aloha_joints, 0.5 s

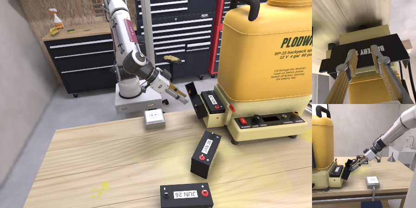R joints -9 10 116 -125 -57 70, 428 260 157, 4 71 -71, -100 6 0, 30. Camera 1050 74 635, -78 7 -62, 15 99 -7
[-0.162, 0.171, 2.021, -2.182, -1.001, 1.230, 0.21]

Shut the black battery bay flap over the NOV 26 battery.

[-0.196, 0.167, 1.990, -2.193, -0.998, 1.284, 0.21]
